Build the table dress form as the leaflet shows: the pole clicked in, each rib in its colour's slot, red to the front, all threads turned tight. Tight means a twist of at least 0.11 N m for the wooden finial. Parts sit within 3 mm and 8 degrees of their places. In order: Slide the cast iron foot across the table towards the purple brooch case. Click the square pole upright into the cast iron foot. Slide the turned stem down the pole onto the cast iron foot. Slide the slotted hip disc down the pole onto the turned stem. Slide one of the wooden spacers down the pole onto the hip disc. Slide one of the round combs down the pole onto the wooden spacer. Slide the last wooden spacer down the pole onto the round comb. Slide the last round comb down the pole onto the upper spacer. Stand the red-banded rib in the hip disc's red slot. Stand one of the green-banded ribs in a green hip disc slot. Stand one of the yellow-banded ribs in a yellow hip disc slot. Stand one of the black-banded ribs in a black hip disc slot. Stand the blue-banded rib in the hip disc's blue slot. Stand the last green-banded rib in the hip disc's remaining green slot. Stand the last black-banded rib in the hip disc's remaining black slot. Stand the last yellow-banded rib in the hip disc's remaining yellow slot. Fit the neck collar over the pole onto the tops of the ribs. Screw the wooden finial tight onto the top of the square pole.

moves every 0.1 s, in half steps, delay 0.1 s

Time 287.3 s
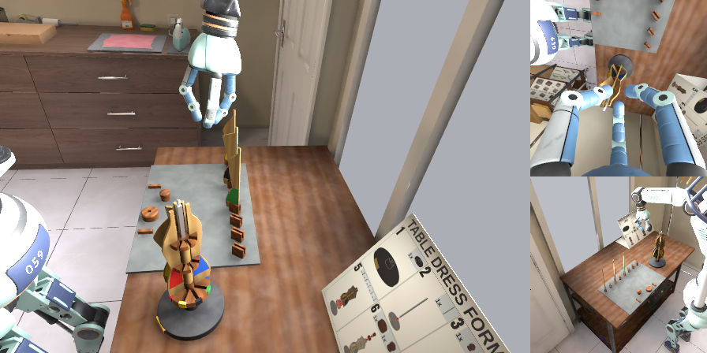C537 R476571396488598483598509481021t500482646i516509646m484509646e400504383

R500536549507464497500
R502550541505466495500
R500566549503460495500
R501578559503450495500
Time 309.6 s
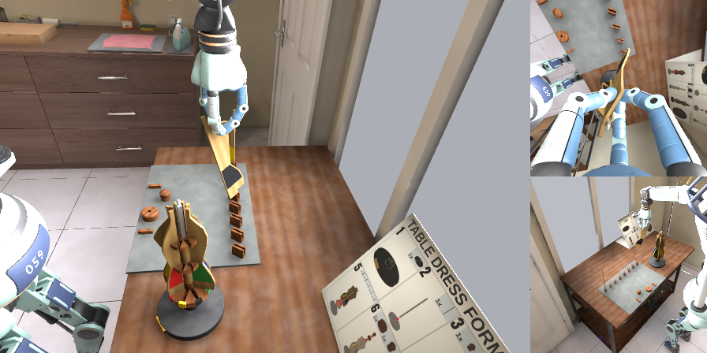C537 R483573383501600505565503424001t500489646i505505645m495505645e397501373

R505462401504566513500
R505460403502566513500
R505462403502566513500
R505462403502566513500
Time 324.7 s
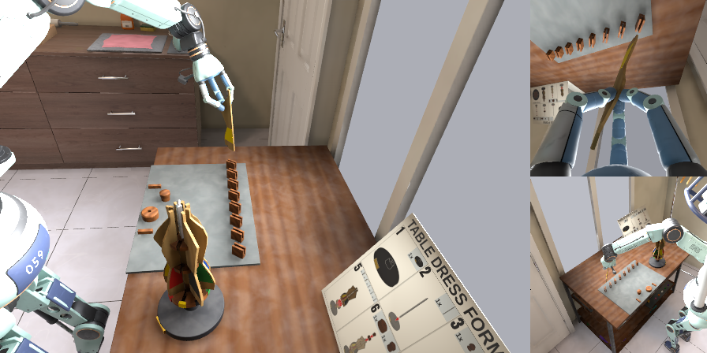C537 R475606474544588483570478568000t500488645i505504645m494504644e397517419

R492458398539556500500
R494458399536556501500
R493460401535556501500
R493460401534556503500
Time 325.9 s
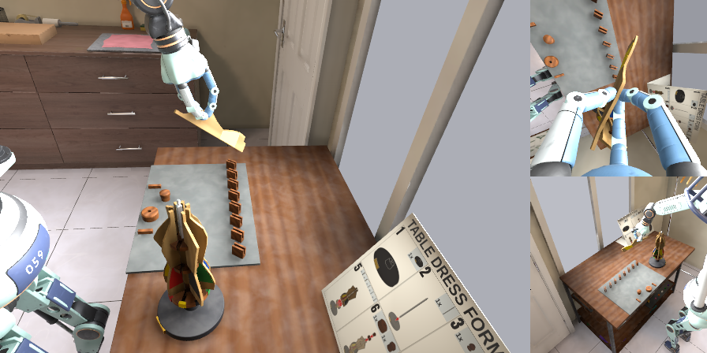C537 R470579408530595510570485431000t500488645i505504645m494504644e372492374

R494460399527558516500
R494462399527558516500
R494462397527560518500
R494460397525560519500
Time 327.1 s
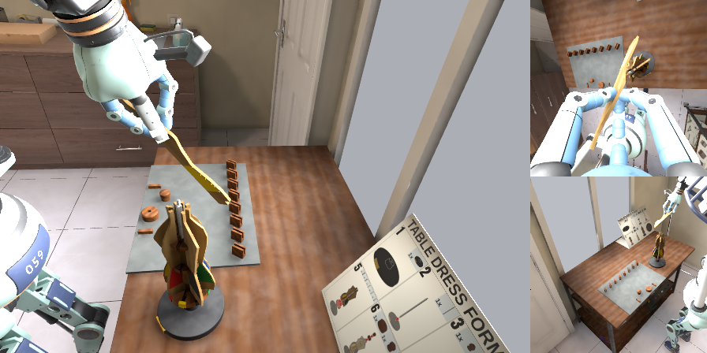C537 R465554345516592535448538424000t500488645i505504645m494504644e377493362

R496468407518552530500
R496486428518552530500
R500510459518550532500
R504540501516550534500
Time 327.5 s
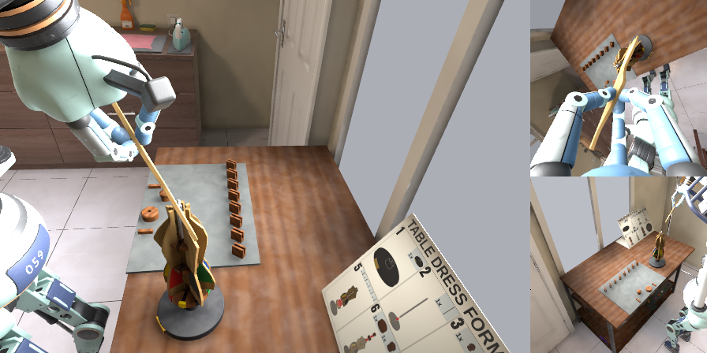C537 R464547325511589543412529462000t500488645i505504645m494504644e388500349

R507568536516550534500
R506580552516548534500
R506578554514546531500
R504560550508534520500
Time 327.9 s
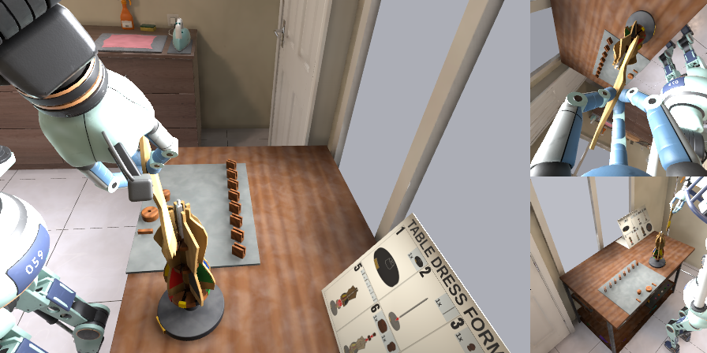C537 R465562333506586551400507500000t500488645i505504645m494504644e390500350

R502538543504518509500
R499516526502508502500
hold
R502500500
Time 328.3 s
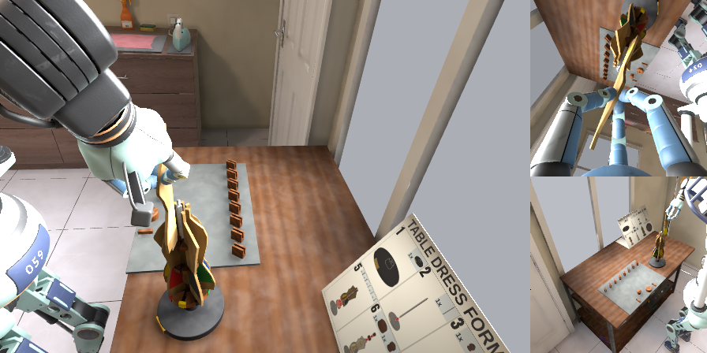C537 R465569340507585553401500514000t500488645i505504645m494504644e389499353

hold
hold
hold
R498504502498500498500
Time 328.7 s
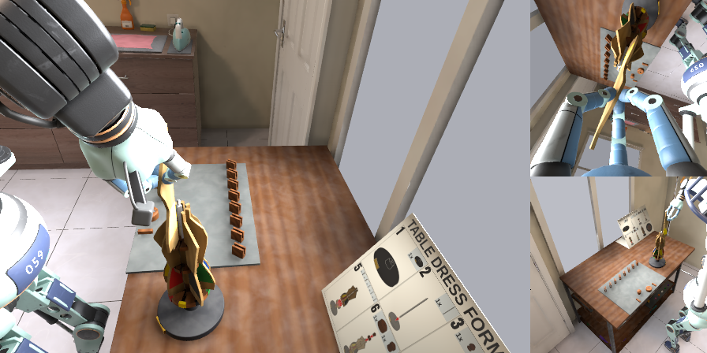C537 R466569340507585553401500514000t500488645i505504645m494504644e389499353

R497508504499500494500
hold
hold
hold
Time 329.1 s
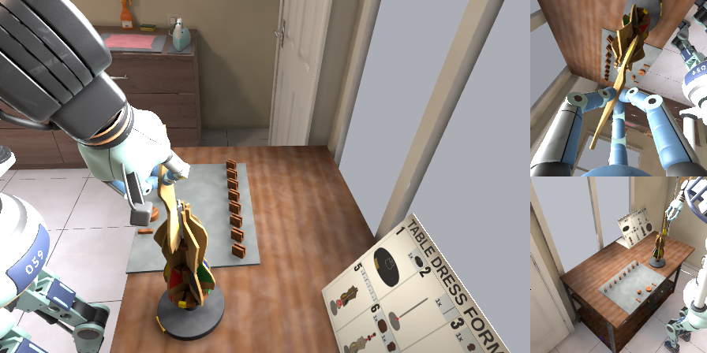C537 R465570341510584553401503514000t500488645i505504645m494504644e388498354

R500504500
R500508500
R500514500
R500520500
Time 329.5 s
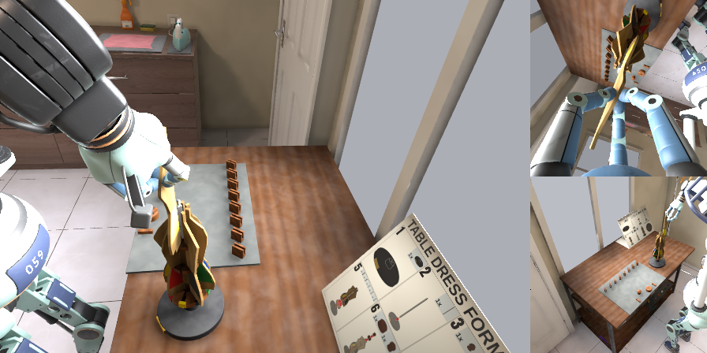C537 R465572341510585553401503514000t500488645i505504645m494504644e388499353

R500514500
hold
R500500500
hold
R500504500
R500526500
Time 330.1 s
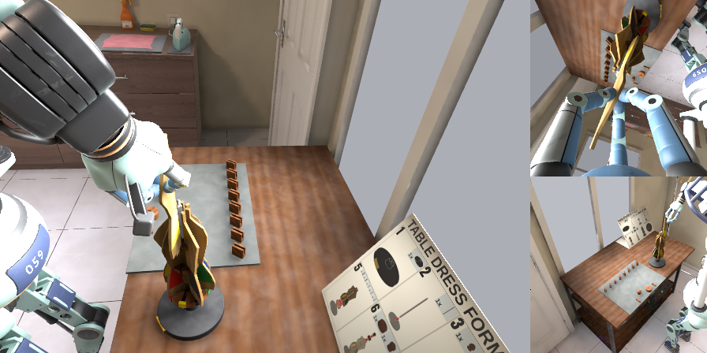C537 R465574341510585553401503514000t500488645i505504645m494504644e389499353

R500550500
R500560500
R500556500
R500534500
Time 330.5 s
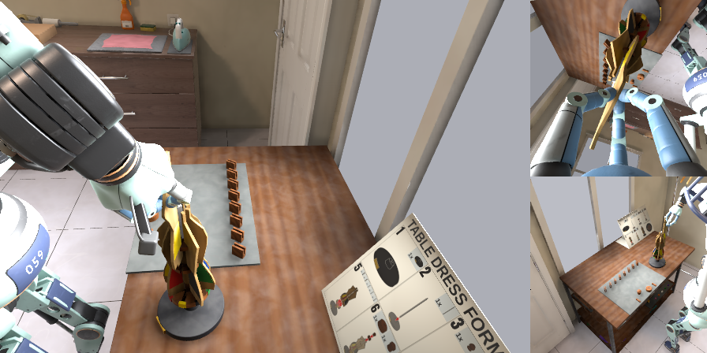C537 R465583341510584553401503514000t500488645i505504645m494504644e391500352

hold
R498500500
hold
hold
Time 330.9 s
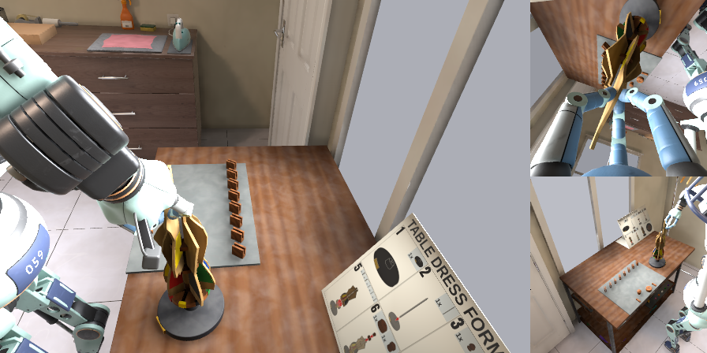C537 R465587341510584553401503514000t500488645i505504645m494504644e392501351

R500502500
R500506500
R500514500
R500518500
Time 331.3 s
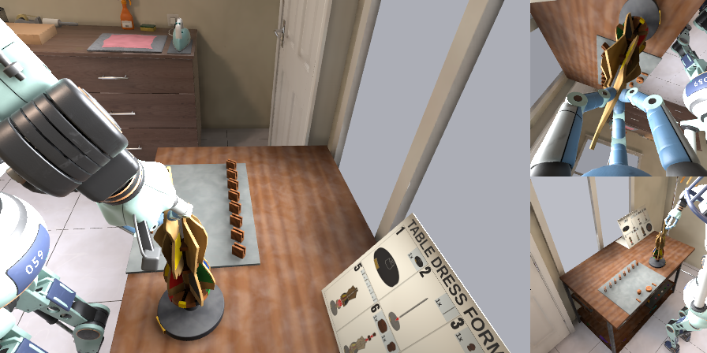C537 R465588341510585553401503514000t500488645i505504645m494504644e392501351

R500512500
R500504500
hold
hold
R500528502
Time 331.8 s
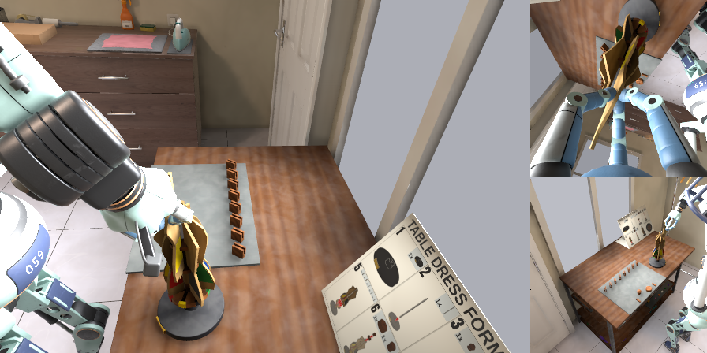C537 R465590341510584553401503514000t500488645i505504645m494504644e393501351

R500558502
R500570500
R500566500
R500550502
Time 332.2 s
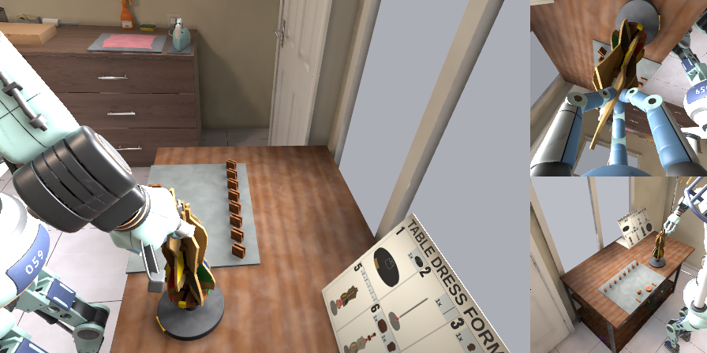C537 R465602341509584553401502514000t500488645i505504645m494504644e398505348

R499536504
R499518504
R500506502
R500500500
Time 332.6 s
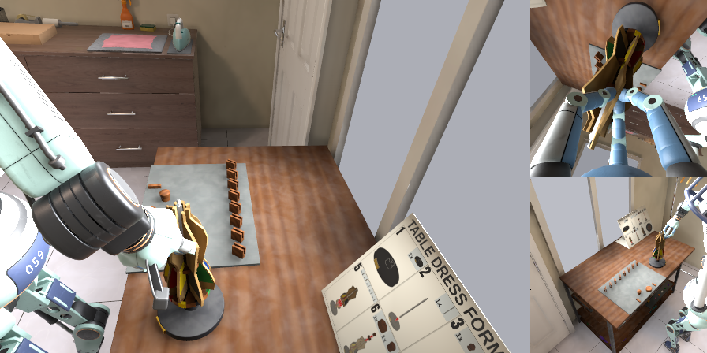C537 R465609342510584553401503514000t500488645i505504645m494504644e400506347

hold
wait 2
R500502500498500498500
R500508500
R498514500
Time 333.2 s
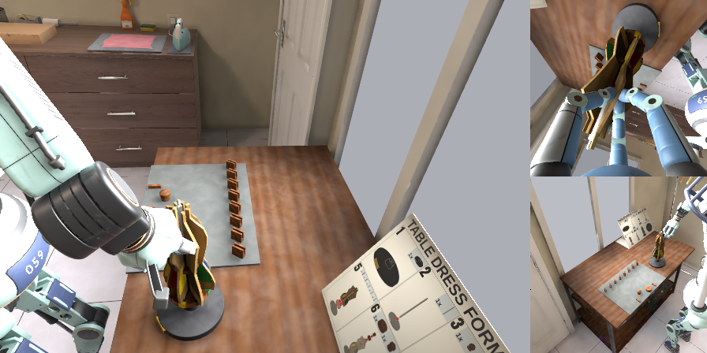C537 R465610342511585552401504514000t500488645i505504645m494504644e399506347

R500518500
R500516500
hold
hold
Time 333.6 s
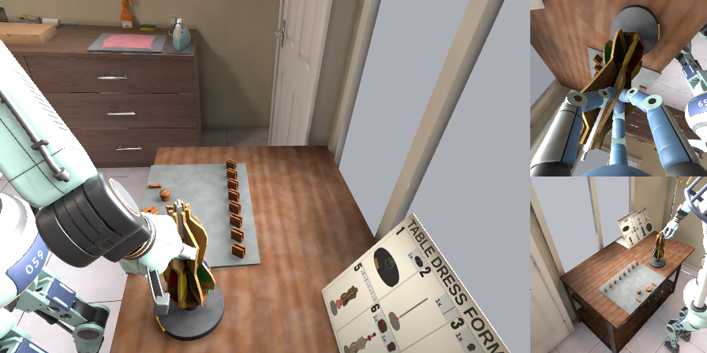C537 R465613342510585552401504514000t500488645i505504645m494504644e401507347

R500500498
hold
R500500500
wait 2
R500502500
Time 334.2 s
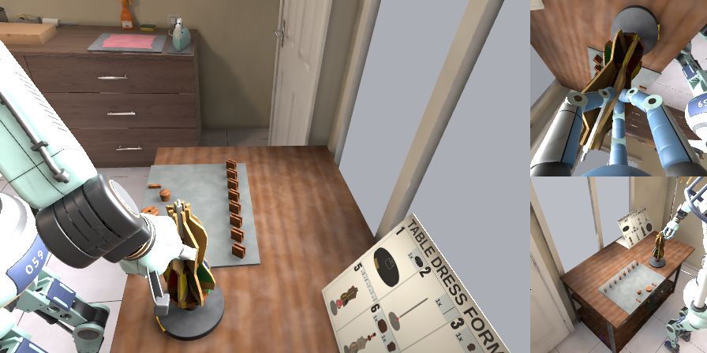C537 R465613341511585552401504514000t500488645i505504645m494504644e401507347

hold
R500502500
hold
hold
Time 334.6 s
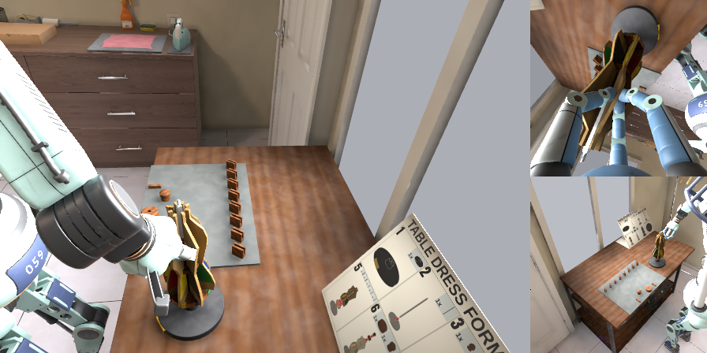C537 R465613341511585552401504514000t500488645i505504645m494504644e401507346

hold
R502500500500498500500
R502500498500496500500
R502500498500494500500
R502500500
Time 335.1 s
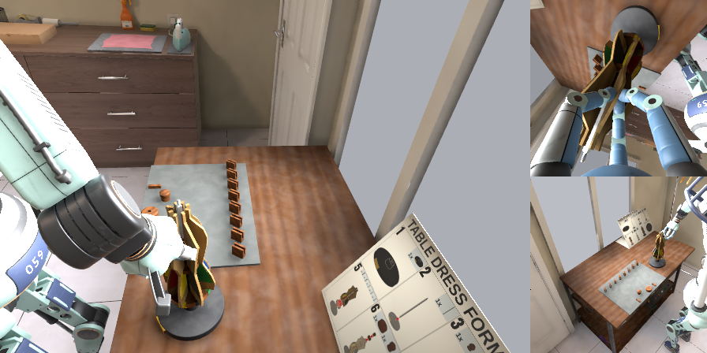C537 R465613341510585552401504512000t500488645i505504645m494504644e401508346

hold
hold
R500500500
hold
Rt500513493i484490488m515491489
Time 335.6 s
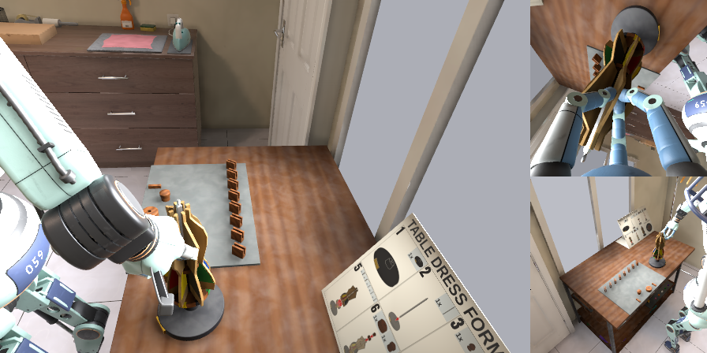C537 R466613341509585552401504511000t500488645i505504645m494504644e402508346

Rt500505498i494496497m505497497
Rt500499500i501500500m499500500
Rt500497500i503502500m497501500
Rt500495500i504502500m496502500
Rt500494500i508504500m494503501
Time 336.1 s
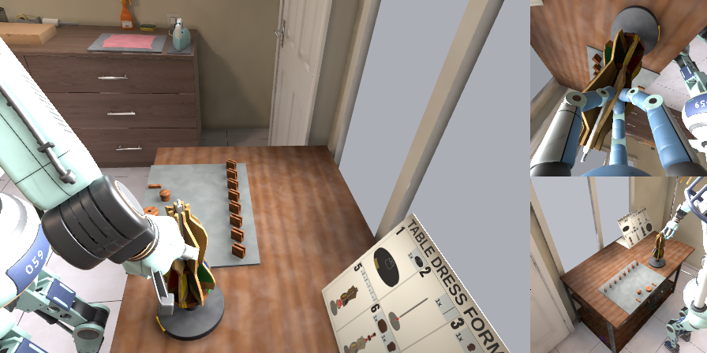C537 R466613341509585552401504511005t500486646i506505646m492505645e402508346

Rm494503501
Rt500499500m495503501
Rt500502500i503501501
Rt500502500m497502501
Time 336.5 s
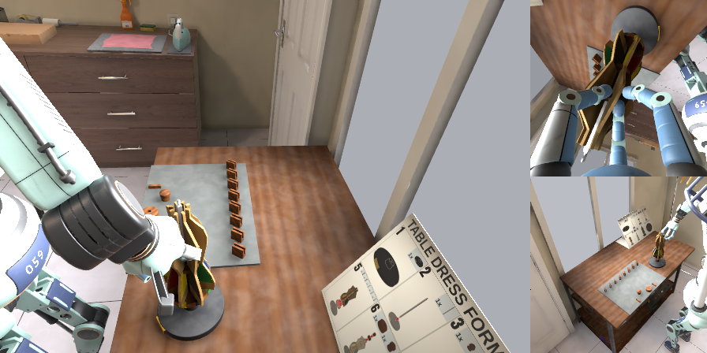C537 R466613341509585552401504511018t500481646i514508646m487508645e402508346

Rm497502501
Ri501500500m497501501
Rm497501502
Rm497501502
hold
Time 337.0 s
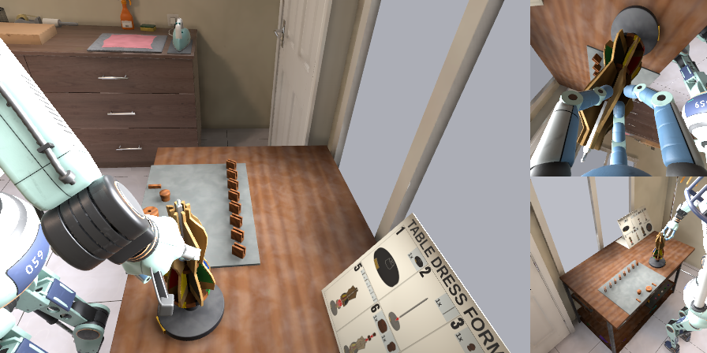C537 R466613341509585552401504511019t500482646i515509646m485509646e402508346

Rm497500501
hold
hold
R500472500
R500444500
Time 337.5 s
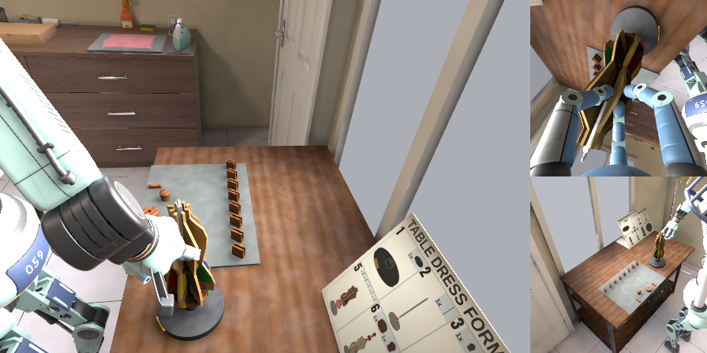C537 R466612341509585553401504511020t500482646i515509646m484509647e402508346

R500430500m500500499
R502428500m501500499
R500432500m502500499
R500438500m501500500
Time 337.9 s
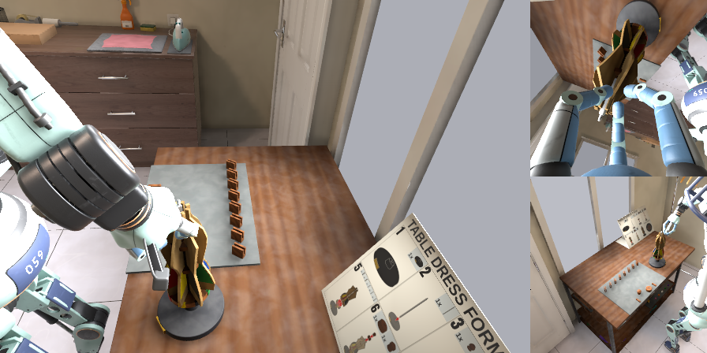C537 R466595341509585552401504511020t500482646i515509646m484509647e395503350

R500462500
hold
hold
hold
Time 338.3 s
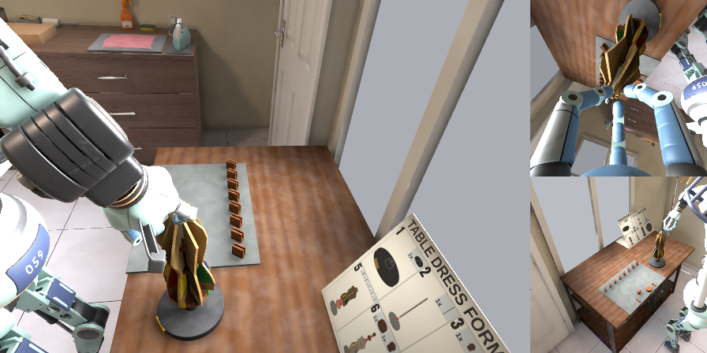C537 R466591341509585552401504511020t500482646i515509646m484509647e393502351

R500498500
hold
R502498500e498514502
Re493526505
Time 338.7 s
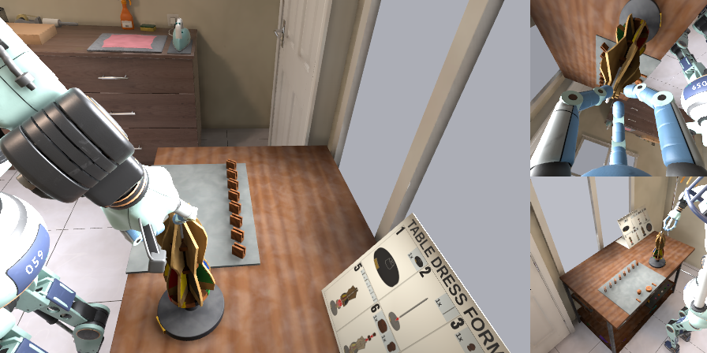C537 R466590341509585552401504511020t500482646i515509646m484509647e393502351

Re490536508
Re488536508
Re489540506
R502500500e491538504
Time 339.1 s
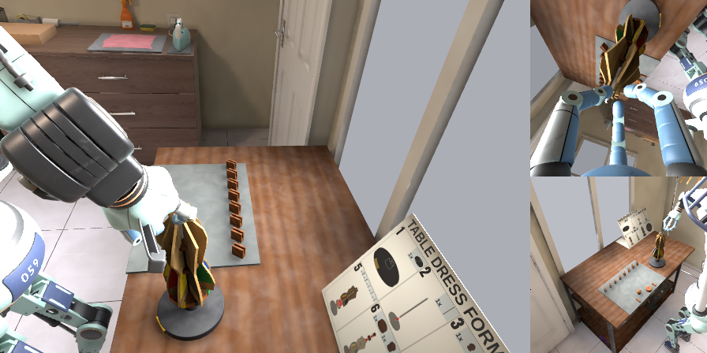C537 R466590341509585552401504511020t500482646i515509646m484509647e390510353

Re493532503
R500500500e496524501
Re498516500
hold
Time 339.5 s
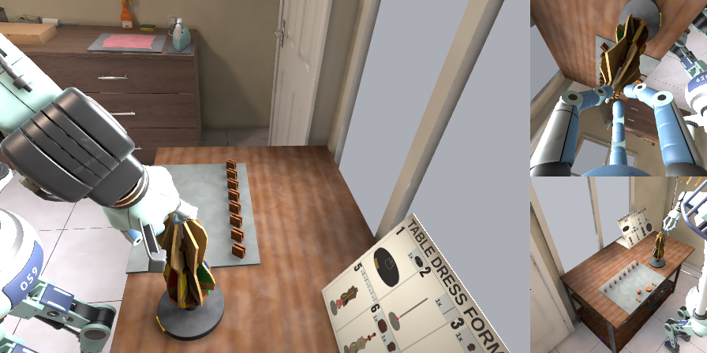C537 R466590341509585552401504511020t500482646i515509646m484509647e389516354

hold
hold
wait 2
R487478526495486493500t500494500i506504500m495503500
R475452552490470488500t500482500i516509500m485509500
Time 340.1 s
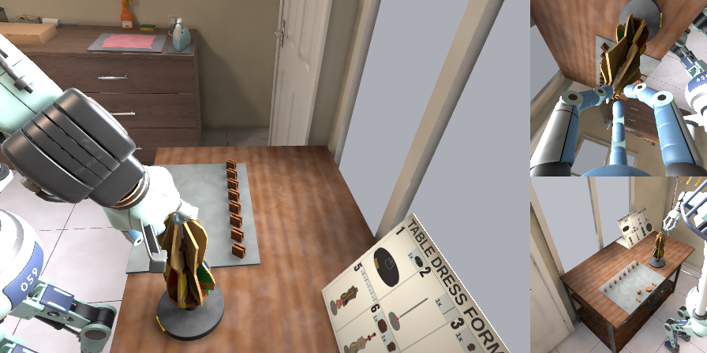C537 R465590342509585552401504509020t500482646i516509646m484509647e387515355

R468438569487464483500t500480500i518510500m483510500
R466438571487462483500
R464440577485458481500i507504500
R464454577485456481500
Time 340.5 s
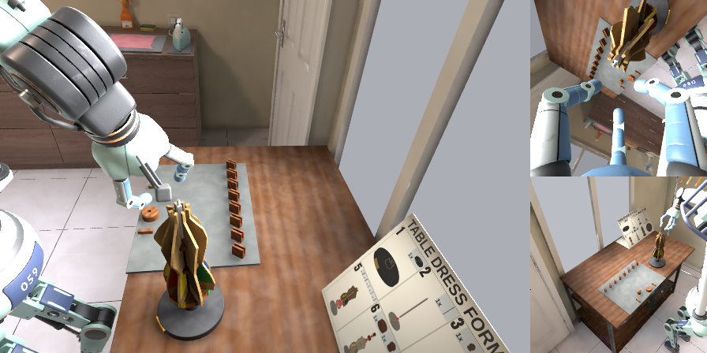C537 R459578355507588546402515484056t500463646i531518647m469518647e378510363

R465494575485454481500
R466538571485454483500
R469568563487454485500
R473580556486456487500
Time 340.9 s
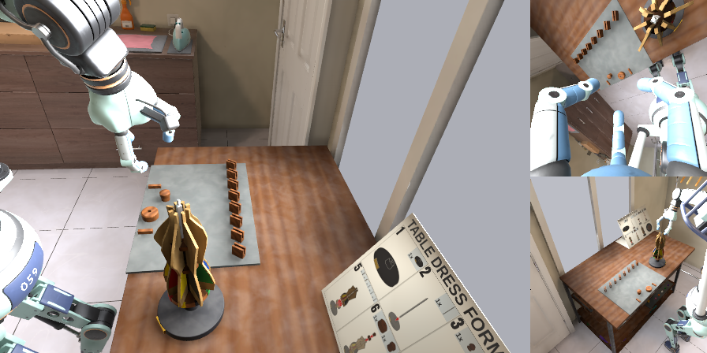C537 R450579373505593536420525446062t500461646i534519647m467520647e364506370

R475584554486458487500
R475584556488460487500
R473582554488460487500
R473582554488458489500
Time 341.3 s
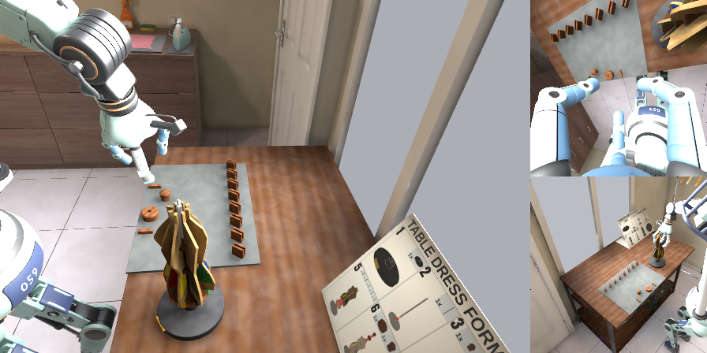C537 R445598384504596528443525422062t500461646i534519647m467520647e362506371

R475584554487458491500
R475586554489456492500
R475582554489458492500
R473582554489458492500
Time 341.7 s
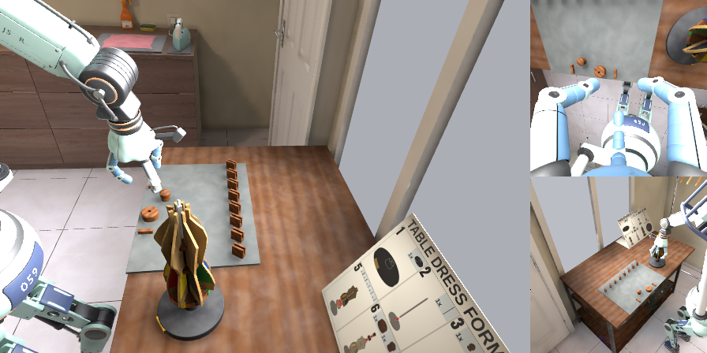C537 R439616396502598520474520405062t500461646i534519647m467520647e368507372

R473584554489456494500
R475584552489458496500
R473584554491458496500
R475582554490458498500
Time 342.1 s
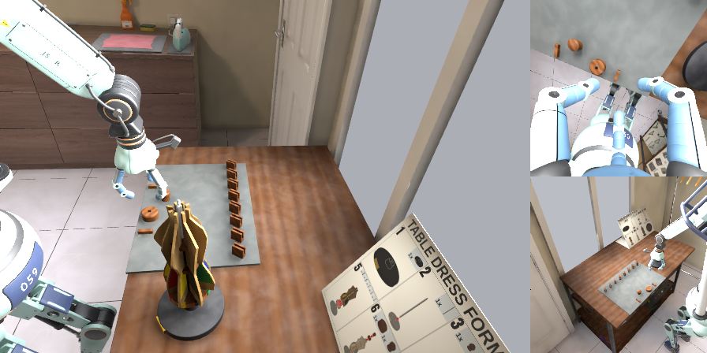C537 R433635408501599511507511401062t500461646i534519647m467520647e379510378

R473584554490456498500
R475584554490456498500
R476578550490460498500
R477568544492464498500
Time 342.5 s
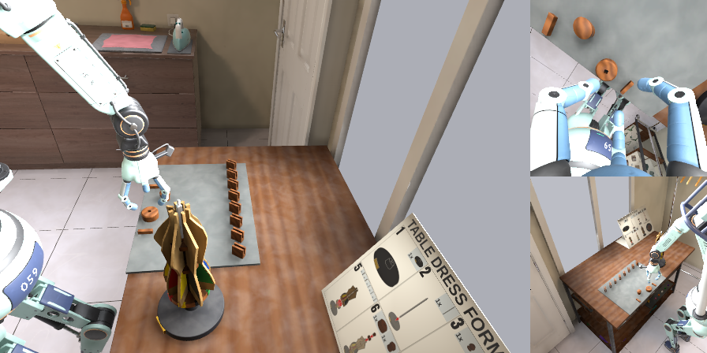C537 R428651418500600504535504407062t500461646i534519647m467520647e389516388

R484540527496478499500
R496512509
hold
hold
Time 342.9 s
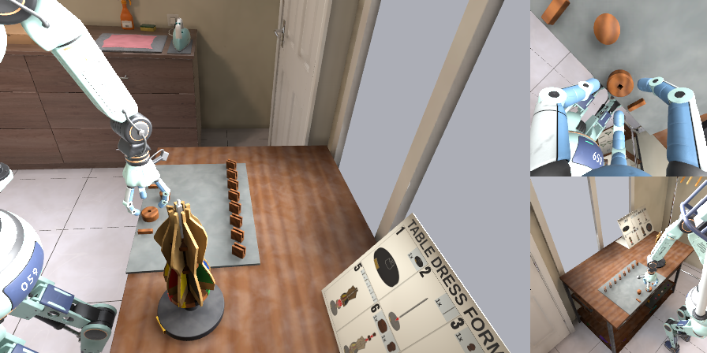C537 R425661424500600500551500414062t500461646i534519647m467520647e395522396

R504520499
R506538499
R504542501
R500534500
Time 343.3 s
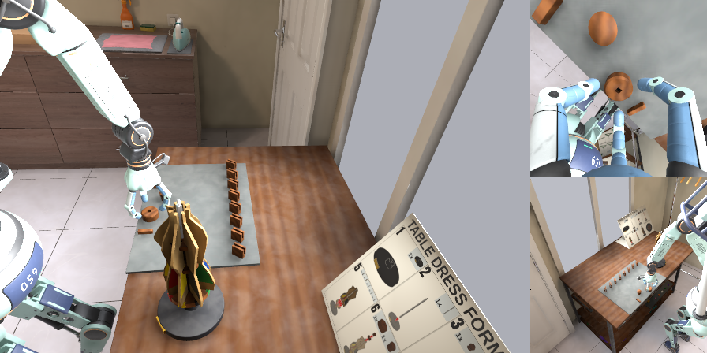C537 R426666424500600500551500414062t500461646i534519647m467520647e399526399

R498520500
hold
hold
hold
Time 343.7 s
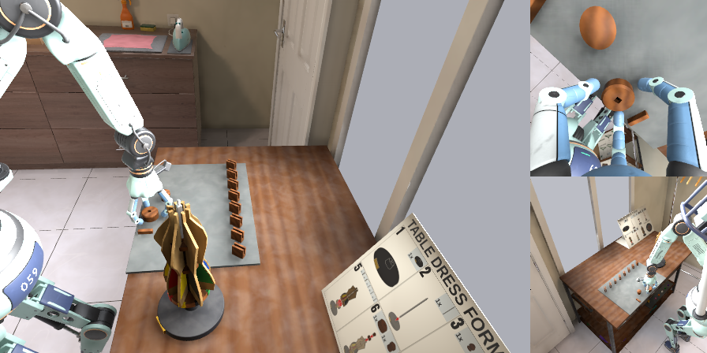C537 R426670424500600500551500414062t500461646i534519647m467520647e401527400

Rt500511500i490494500m510494500
hold
Rt500502500i498499499m502499499
Rt500504499i494497498m506496498
Rt500507498i490495497m510494496
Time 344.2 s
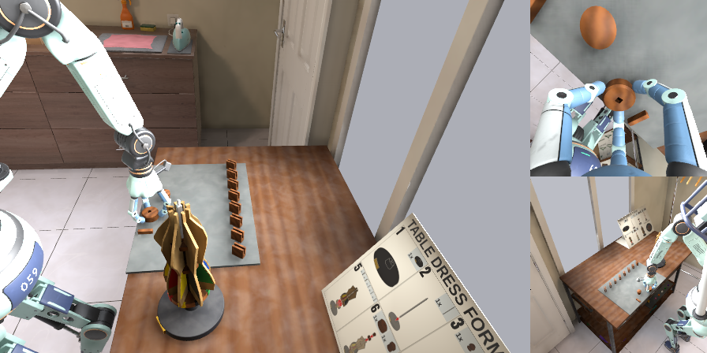C537 R426670424500600500551500414048t500468646i528516646m473516647e401527400

Rt500509497i488493496m512493496
hold
hold
Rt500507498m511494496
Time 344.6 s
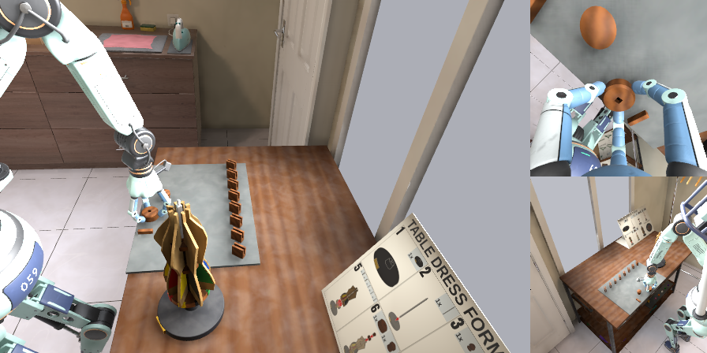C537 R426670424500600500551500414043t500470646i526514646m474515646e401527400

hold
hold
R502462498
R505422495500502500500
R513410476500514500500
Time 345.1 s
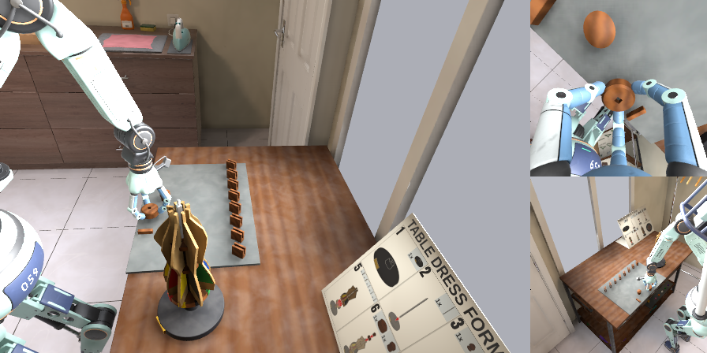C537 R426664424500600500551500414043t500470646i526514646m474515646e399525398

R523412456500526502500
R533414445500532502500
R534416441500534500500
R534416440498534500500
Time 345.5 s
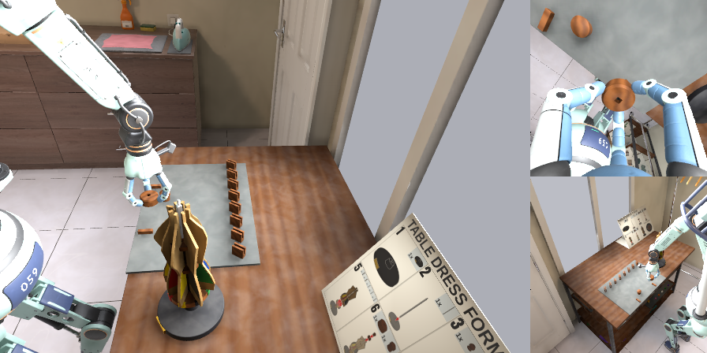C537 R433642412500600501530501405043t500470646i526514646m474515646e384513383

R534416440498534502500
R536418442498534502500
R536418442498534500500
R536418440498534500500
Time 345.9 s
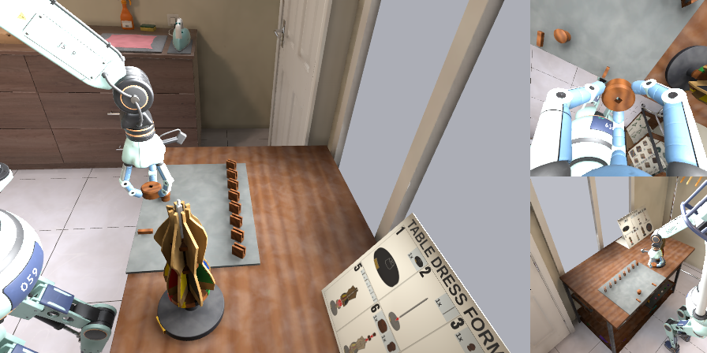C537 R440623399500600501504501400043t500470646i526514646m474515646e375509375

R535418438498534502500
R537420436498536502500
R540424432498536500500
R543428429498534500500i489496496
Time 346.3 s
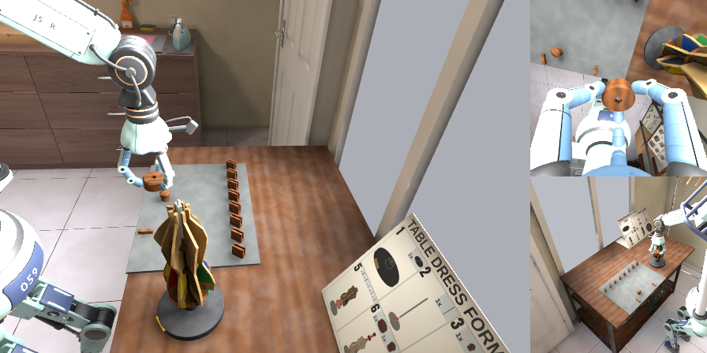C537 R447608387500600501481501402043t500470646i526514646m474515646e371507373

R543432427500534500500
R543436425500534502500
R543438425498534502500
R545438425498534500500
